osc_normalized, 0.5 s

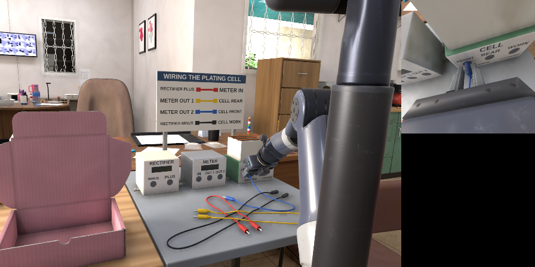R 668 -203 49, 75 1 -66, 2 -100 1, 21. Base. Camera -258 402 396, 90 -39 -18, -39 -92 3

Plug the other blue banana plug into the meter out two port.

[-0.065, 0.011, 0.101, 0.000, 0.003, 0.011, 0.43, 0.000, 0.000, 0.000]
